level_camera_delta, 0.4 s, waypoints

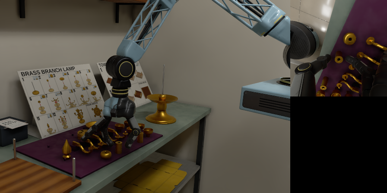R -76 426 1074, 1 100 0, -98 1 20, 43, tips 0 -35 175, 30 125 157, 0 31 178, -30 124 157. Camera 476, 1 23 97, 100 -5 0

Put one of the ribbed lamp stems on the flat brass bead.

R500502500500500500492t500505500i500498502m500492499r500498502
